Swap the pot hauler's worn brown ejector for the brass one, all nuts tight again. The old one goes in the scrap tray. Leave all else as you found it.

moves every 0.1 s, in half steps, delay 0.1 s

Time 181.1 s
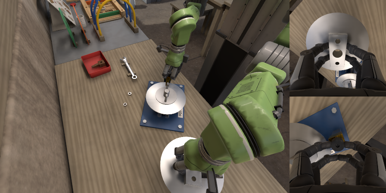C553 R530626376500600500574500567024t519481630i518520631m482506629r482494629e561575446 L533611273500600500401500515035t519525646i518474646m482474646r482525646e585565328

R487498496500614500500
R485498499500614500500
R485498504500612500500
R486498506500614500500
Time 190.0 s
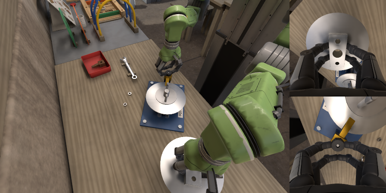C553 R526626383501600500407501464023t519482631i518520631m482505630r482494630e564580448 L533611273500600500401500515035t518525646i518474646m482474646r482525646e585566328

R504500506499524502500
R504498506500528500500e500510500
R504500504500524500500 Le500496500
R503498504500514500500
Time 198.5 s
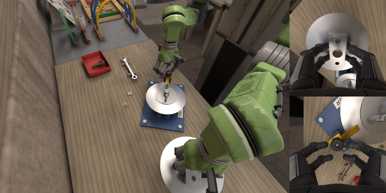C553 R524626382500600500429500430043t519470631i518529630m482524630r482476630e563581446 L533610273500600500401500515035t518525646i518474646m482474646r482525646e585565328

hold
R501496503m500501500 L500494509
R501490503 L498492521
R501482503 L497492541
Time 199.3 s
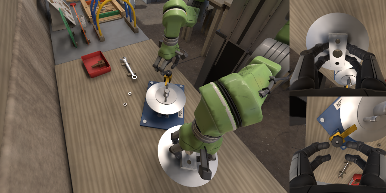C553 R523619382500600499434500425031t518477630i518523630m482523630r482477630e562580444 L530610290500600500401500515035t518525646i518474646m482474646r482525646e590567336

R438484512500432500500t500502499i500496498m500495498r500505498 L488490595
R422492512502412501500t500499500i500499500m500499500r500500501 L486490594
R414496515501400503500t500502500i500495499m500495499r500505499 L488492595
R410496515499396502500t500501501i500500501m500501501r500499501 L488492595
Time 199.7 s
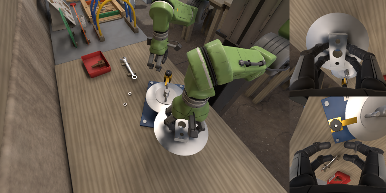C553 R509616385501600500478500403028t518477630i518521630m482521630r482479630e559578437 L528609308500600500401500515035t518525646i518474646m482474646r482525646e594568343

R409498517499394502500t500503499i500497499m500497499r500504499 L488492595
R409498517499394502500t500501500i500502501m500502501r500498501e476494481 L488492595e512496515
R409498517499394502500e477496484 L490494596500502500500e510496512
R410496515501396503500t500499501e472496484 L489492593e504498509
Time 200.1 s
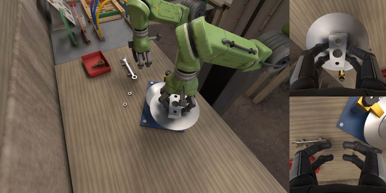C553 R488616388501600499560499420026t518479630i518521630m482521630r482480630e549575430 L525608330500600499401500516035t518525646i518474646m482474646r482525646e597568346

R413496512502402501500 L490494591
R428496511502418501500 L490494578
R450498506499442502500 L492498561
R473498504499466502500 L496500538
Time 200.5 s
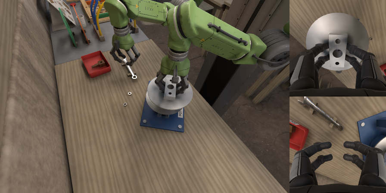C553 R473616391501600500593499464027t518479631i518521630m482521630r482479631e538571425 L523608346500600499401500516035t518525646i518474646m482474646r482525646e596569348

R492498503501486503500 L502500519
L504498506
hold
hold
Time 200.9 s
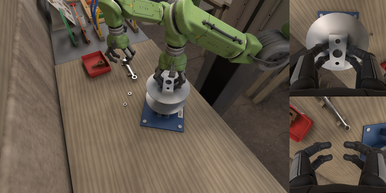C553 R470616391500600500596500473027t518479631i518521630m482521630r482479631e538571425 L523609350500600499401500516035t518525646i518474646m482474646r482525646e596569348

hold
hold
hold
hold
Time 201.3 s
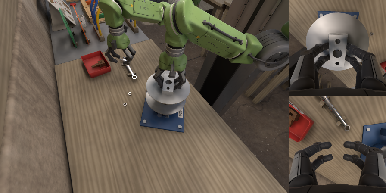C553 R470616391500600500596500473027t518479631i518521630m482521630r482479631e538571425 L522609349500600500401500516035t518525646i518474646m482474646r482525646e596569348

R504498500 L504496500
hold
R504498500
hold
hold
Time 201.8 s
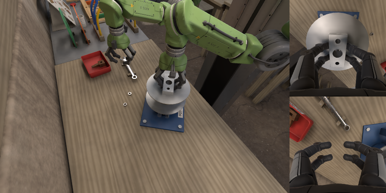C553 R471616391500600500596500473027t518479631i518521630m482521630r482479631e538571425 L523609349500600500401500516035t518525646i518474646m482474646r482525646e596570348

hold
L500498500
L501504498500498500500
L501506498
L502506501
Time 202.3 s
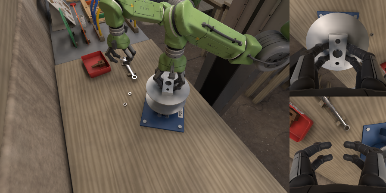C553 R471616391500600500596500473027t518479631i518521630m482521630r482479631e538571425 L522611349500600500401500515035t518525646i518474646m482474646r482525646e596570348

L502506501
L502506501499500502500
L502506501
L502506501
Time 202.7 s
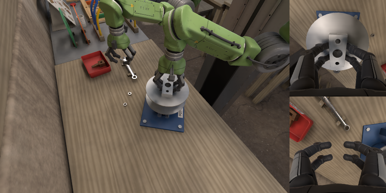C553 R471616391500600500596500473027t518479631i518521630m482521630r482479631e538571425 L522614349500600499401500515035t518525646i518474646m482474646r482525646e597572348

L502506501
L502506501
L502506501
L502506501
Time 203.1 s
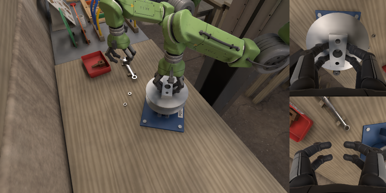C553 R471616391500600500596500473027t518479631i518521630m482521630r482479631e538571425 L522616349500600499401500515035t518525646i518474646m482474646r482525646e597573348

L502506501
L502506501
L502506501
L502508501
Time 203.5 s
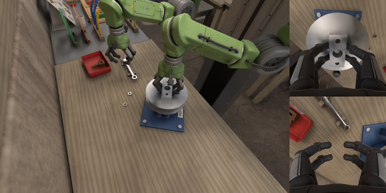C553 R471616391500600500596500473027t518479631i518521630m482521630r482479631e538571425 L522618349500600499401500515035t518525646i518474646m482474646r482525646e597574348

L503506499
L502506501
L502506501
L502506501
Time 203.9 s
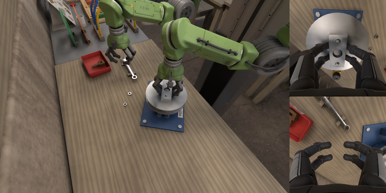C553 R471616391500600500596500473027t518479631i518521630m482521630r482479631e538571425 L522621349500600499401500515035t518525646i518474646m482474646r482525646e598574348

L502502501
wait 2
L502500501t500476490i500536484m500536484r500465483
Lt500496499i500507499m500507499r500493499
Lt500501500i500500501m500500501r500501500
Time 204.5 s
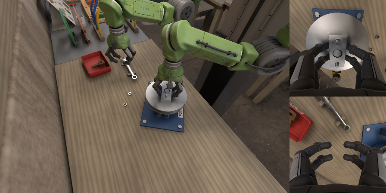C553 R471616391500600500596500473027t518479631i518521630m482521630r482479631e538571425 L522622349499600499401500515036t518526646i518473646m482473646r482525646e598575348

Lt500501500i500499500m500499500r500501500
Lt500501500i500499500m500499500r500501500
Lt500502500i500499500m500499500r500501500
Lt500508500i500494500m500494500r500508500
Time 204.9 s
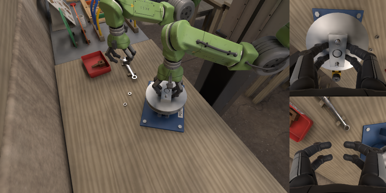C553 R471616391500600500596500473027t518479631i518521630m482521630r482479631e538571425 L522622349500600499401500515042t518529646i518470647m482470647r482528646e598575348

Lt500511500i500488499m500488499r500511500
Li500490500m500491500
Li500495500
Lm500499500
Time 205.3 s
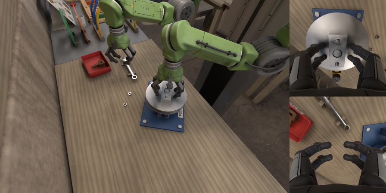C553 R471616391500600500596500473027t518479631i518521630m482521630r482479631e538571425 L522622349500600499401500515062t518539646i518461647m482461646r482538646e598575348

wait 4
L502496501
L502492501
L502482501
R503500499500494500500 L503474499
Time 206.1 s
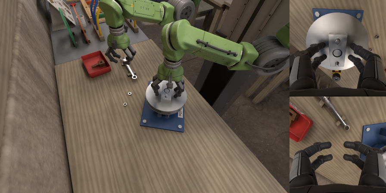C553 R471616391500600500596500473027t518479631i518521630m482521630r482479631e538571425 L522620349500600499401500515062t518539646i518461647m482461646r482538646e598574348

R504504496500480500500 L504466497
R508510488500460500500 L504466487t500504500i500496500m500496500r500505500
R513518482500434500500 L507470463
R517524475500412500500 L513478435i500497500
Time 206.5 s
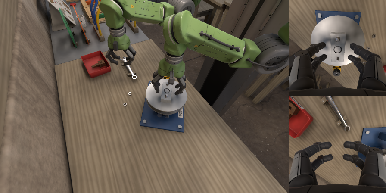C553 R472619389500600500600500502027t518479631i518521630m482521630r482479631e538571424 L523613345499600499401499515067t518542646i518458647m482458646r482541646e597572348

R519526471499402502500 L518488406
R520526470499398502500 L521494387
R519528471500394500500 L521496378
R519528471500394500500 L519496377
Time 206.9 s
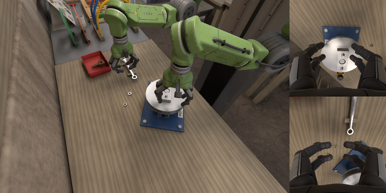C553 R475624383500600500578500563027t518479631i518521630m482521630r482479631e540571424 L526612326499600500401499515069t518542646i518457647m482457646r482543646e597570346

R519528471498396499500 L519496377498500499500
R519528471498396499500 L521494378
R519528471497394501500 L521496378
R518530473497396501500 L520496380
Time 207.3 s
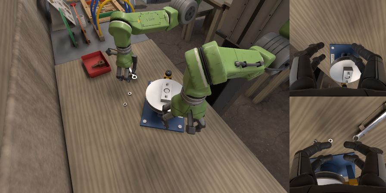C553 R479630377501600500511500599027t518479631i518521630m482521630r482479631e540571422 L530611300500600501401500515069t518542646i518457647m482457646r482543646e592567339

R519532476499402502500 L518496384
R515534479499416502500 L517494399498500499500
R513542484500440500500 L513496426
R507544490498464499500 L506496456
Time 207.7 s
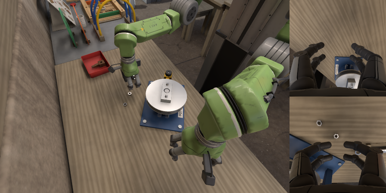C553 R482638371500600500447500585027t518479631i518521630m482521630r482479631e541571421 L533610277500600501401500515069t518542646i518457647m482457646r482543646e586565329

R503534499 L504498484
R503522504
hold
R501502503
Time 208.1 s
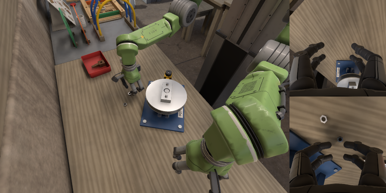C553 R483645370501600500438500579027t518479631i518521630m482521630r482479631e541572421 L534610273500600500401500515069t518542646i518457647m482457646r482543646e586564328

L500498500
L500498500
hold
hold
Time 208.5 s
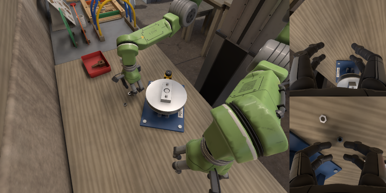C553 R483645370500600500439501579027t518479631i518521630m482521630r482479631e540572421 L534610273500600500401500515069t518542646i518457647m482457646r482543646e586564328

hold
hold
R501498503 L500498504
hold
hold
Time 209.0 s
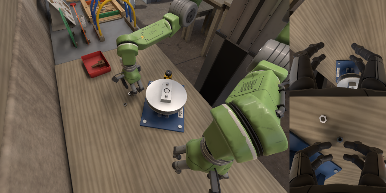C553 R482645371500600500439501579027t518479631i518521630m482521630r482479631e540572421 L534610273500600500401500515069t518542646i518457647m482457646r482543646e586564328

R501500503
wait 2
R501506503
R500514504500502500500
R500526509502504501500
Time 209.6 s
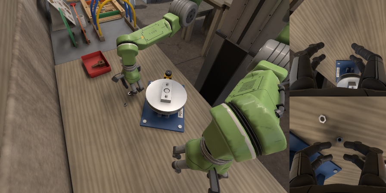C553 R482646371500600500439500579027t518479631i518521630m482521630r482479631e540573421 L534610273500600500401500515069t518542646i518457647m482457646r482543646e586564328

R500534509502504501500
R501534507499504502500
R500528504t500503500i500498500m500498500r500502500
R501520503t500506500i500495500m500495500r500505500
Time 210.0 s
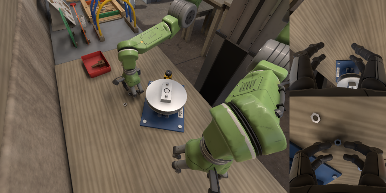C553 R482653372500600500441500581026t518479631i518521630m482521630r482479631e540574421 L534610273500600500401500515069t518542646i518457647m482457646r482543646e586564328

R501514503500500500500
Rt500504500i500495500m500495500r500505500
Ri500495500m500495500r500505500
Rt500502500i500495500m500495500r500505500
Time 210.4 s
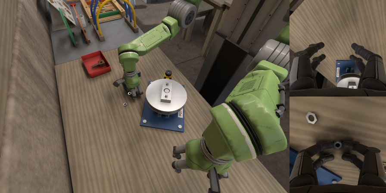C553 R482655372500600500441500581016t518485630i518516630m482516630r482484630e540574420 L534610273500600500401500515069t518542646i518457647m482457646r482543646e586564328

Rt500497500i500501500m500495500r500505500
Ri500501500m500495500r500505500
Rm500495500r500505500
Rm500496500r500504500
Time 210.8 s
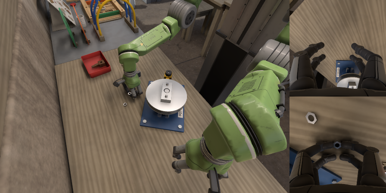C553 R482655372500600500441500581017t518483630i518515630m482510630r482490630e540574420 L534610273500600500401500515069t518542646i518457647m482457646r482543646e585564328

Rm500496501r500504501
Rt500502500i500499500m500499500r500501500
Rt500505499i500495498m500497498r500503498
R503500504t500507498i500492497m500493496r500506496
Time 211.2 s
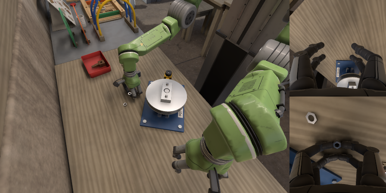C553 R482655372500600500441500581014t518485630i518514630m482507630r482493630e540574420 L534610273500600500401500515069t518542646i518457647m482457646r482543646e585564328

R503494504
R502486501t500505498i500492497r500506497
R502480501t500505498
R502482501
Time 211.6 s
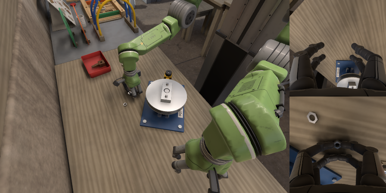C553 R482653372500600500441500581013t518485630i518514630m482506629r482494629e540574421 L534610273500600500401500515069t518542646i518457647m482457646r482543646e586564328

R502486501
R500490500
hold
hold
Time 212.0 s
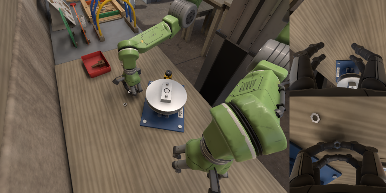C553 R482651372500600500441500581013t518485631i518514630m482506629r482494629e540574421 L534610273500600500401500515069t518542646i518457647m482457646r482543646e586564328

R501488503
R501472503
R504448500
R508428497500498500500
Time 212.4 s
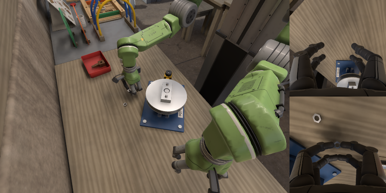C553 R482645372500600500441500581013t518485631i518514630m482506629r482494629e541573422 L534610273500600500401500515069t518542646i518457647m482457646r482543646e586564328

R515410492500496500500
R525402486500494500500
R539404475501490498500
R553414466501486498500
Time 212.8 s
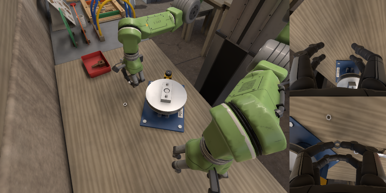C553 R487625369499600500438500578013t518485631i518514630m482506629r482494629e544568422 L534610273500600500401500515069t518542646i518457647m482457646r482543646e586564328

R570430455503482499500
R583448446501478498500
R593466439501474498500
R598480439501474498500
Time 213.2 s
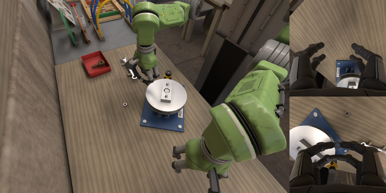C553 R504614358499600500426499567013t518485631i518514630m482506629r482494629e547565421 L534610273500600500401500515069t518542646i518457647m482457646r482543646e585564328

R595494440501476498500
R585504446498478499500
R562514462498484499500
R539520477499490497500
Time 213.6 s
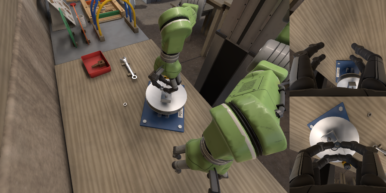C553 R522615346499600501416499554013t518485631i518514630m482506629r482494629e549565417 L534610273500600500401500515069t518542646i518457647m482457646r482543646e585564328

R521518490499494497500
R505510498
R501504503
hold
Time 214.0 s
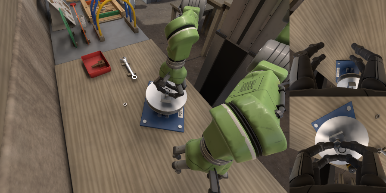C553 R523617345500600501415500553013t518485631i518514630m482506630r482494629e549566416 L534610273500600500401500515069t518542646i518457647m482457646r482543646e585564328

hold
hold
R499502502
R499506502
R499510502
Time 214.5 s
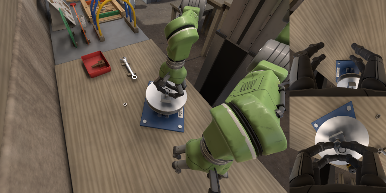C553 R523617345500600500415500553013t518485631i518514630m482506629r482494629e549566416 L534610273500600500401500515069t518542646i518457647m482457646r482543646e585564328

R501510503497502501500
R501510503
R501508503
hold
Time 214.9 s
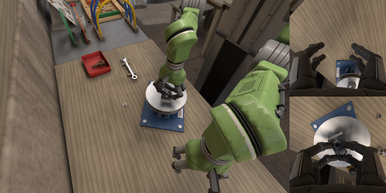C553 R523620345500600500416500554013t518485631i518514630m482506629r482494629e549567417 L534610273500600500401500515069t518542646i518457647m482457646r482543646e585564328

hold
R505500498500548500500t500506496m500493496r500507496
R511500492500598500500i500491496r500508496
R511500487500618500500
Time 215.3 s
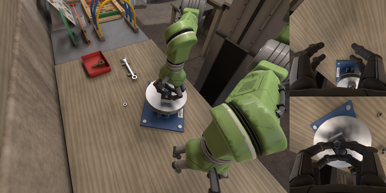C553 R524620344500600500431500572012t518485630i518513630m482506629r482494629e549568416 L534610273500600500401500515069t518542646i518457647m482457646r482543646e585564328

R507500486498618499500
R503498486498620499500
R499498484500620500500
R496500485501620498500
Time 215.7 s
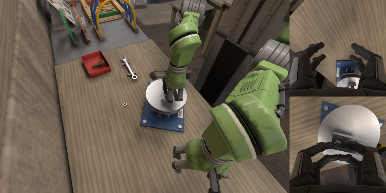C553 R525620341499600500511501599012t518486630i518514630m482506630r482494630e549571413 L534610273500600500401500515069t518542646i518457647m482457646r482543646e585564328

R494500486498620499500
R490498488498620499500
R487498491498618499500
R485500495500618500500
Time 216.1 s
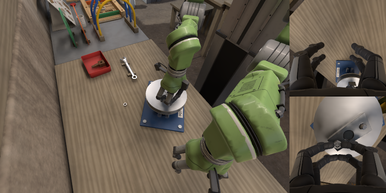C553 R524620337500600499584500555012t518486630i518514630m482506630r482494630e547572409 L534610273500600500401500515069t518542646i518457647m482457646r482543646e585564328

R483500498500620500500
R483500503500620500500
R484498505500618500500
R484500510500618500500
